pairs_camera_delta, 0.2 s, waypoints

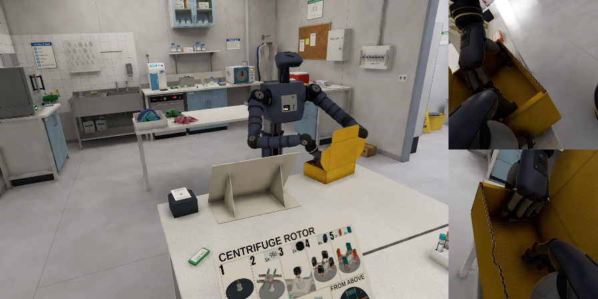R 580 119 1659, 5 91 40, 98 3 -21, 83, tips 14 -2 125, 21 96 125, 4 96 125, -13 97 121, -27 94 107. L 718 91 1724, 0 89 45, 92 -18 36, 3, tips 19 -39 123, 20 -58 124, 4 -57 125, -12 -55 121, -28 -61 109. Base. Camera 726, -5 -94 -34

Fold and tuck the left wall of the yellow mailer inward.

R: position x=+10 y=+4 z=-12 rotation rx=+0.0 ry=+1.2 rz=+0.4 grip=-1 thumb thumb_x=+0 thumb_y=+0 thumb_z=+0 index index_x=+0 index_y=+0 index_z=+0 middle middle_x=+0 middle_y=+0 middle_z=+0 ring ring_x=+0 ring_y=+0 ring_z=+0 little little_x=+0 little_y=+2 little_z=-1 | L: position x=+12 y=+6 z=-13 rotation rx=-0.4 ry=+1.0 rz=+0.2 grip=-3 thumb thumb_x=+2 thumb_y=-28 thumb_z=-14 index index_x=+0 index_y=+15 index_z=-7 middle middle_x=+1 middle_y=+11 middle_z=-6 ring ring_x=+0 ring_y=+2 ring_z=-1 little little_x=+0 little_y=+1 little_z=-1
